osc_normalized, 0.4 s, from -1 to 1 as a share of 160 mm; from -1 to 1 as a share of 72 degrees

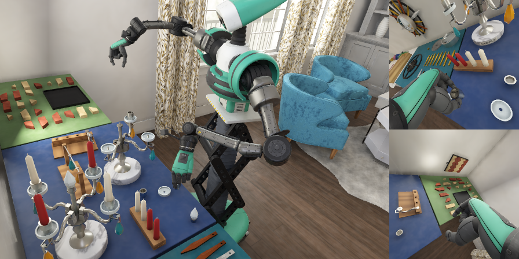R 498 -302 415, 2 5 -100, 83 -56 -1, 24, tips 15 20 124, 15 74 125, 6 44 74, -10 41 66, -22 40 59. L 327 318 139, -1 -4 -100, -49 -87 4, 14, tips 15 -26 124, 15 -66 125, 7 -44 64, -10 -41 57, -22 -41 52. Base. Camera 562 1089 891, -29 -80 -52, -95 29 9

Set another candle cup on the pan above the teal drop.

[0.000, 0.000, 0.000, 0.000, 0.000, 0.000, 0.50, 0.000, 0.000, 0.000, 0.000, 0.000, 0.000, 0.000, 0.000, 0.000, 0.000, 0.000, 0.000, 0.000, 0.000, 0.000, 0.189, -0.300, 0.486, -0.013, -0.018, -0.258, 1.00, 0.003, -0.010, -0.003, 0.004, 0.010, -0.003, 0.000, 0.000, 0.000, -0.006, -0.008, -0.001, 0.000, 0.000, 0.000, 0.000, 0.000, 0.000]
